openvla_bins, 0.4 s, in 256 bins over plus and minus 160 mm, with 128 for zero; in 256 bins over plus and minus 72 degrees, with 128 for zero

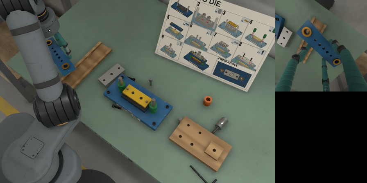R -317 -157 1084, 9 51 85, -81 54 -23, 79. Camera 970, -4 -48 -88

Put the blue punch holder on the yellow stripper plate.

190 142 87 129 123 122 139
